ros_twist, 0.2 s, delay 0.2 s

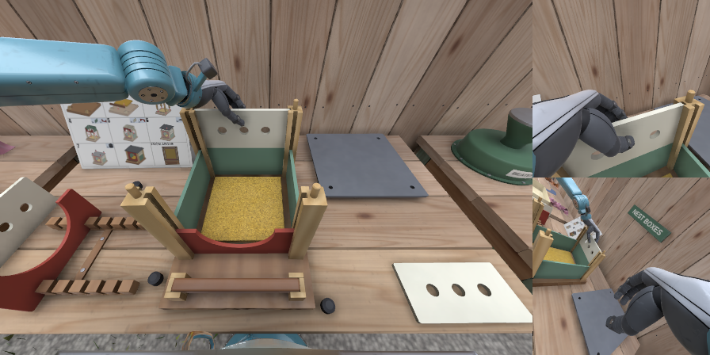R 355 -401 370, 20 14 -97, 80 54 25, 33, tips 15 23 125, 24 71 126, 6 71 126. L 587 67 249, 8 -59 -81, -100 -4 -7, 21, tips 15 -29 124, 24 -65 125, 6 -65 125. Base. Head 0 48. Camera 153 0 495, 67 0 -74, 0 -100 0

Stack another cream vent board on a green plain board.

right_twist: {linear: {x: 0.000, y: 0.000, z: 0.000}, angular: {x: 0.00, y: 0.00, z: 0.00}}
right_gripper: {position: 0.033}
right_thumb: {thumb_x: 0.000, thumb_y: 0.000, thumb_z: 0.000}
right_index: {index_x: 0.000, index_y: 0.000, index_z: 0.000}
right_middle: {middle_x: 0.000, middle_y: 0.000, middle_z: 0.000}
left_twist: {linear: {x: -0.067, y: 0.118, z: 0.152}, angular: {x: 0.20, y: -0.07, z: -0.19}}
left_gripper: {position: 0.022}
left_thumb: {thumb_x: 0.000, thumb_y: 0.000, thumb_z: 0.000}
left_index: {index_x: 0.000, index_y: 0.000, index_z: 0.000}
left_middle: {middle_x: 0.000, middle_y: 0.000, middle_z: 0.000}
cmd_vel: {linear: {x: 0.000, y: 0.000}, angular: {z: 0.00}}
head: {pan: 0.00, tilt: 0.00}
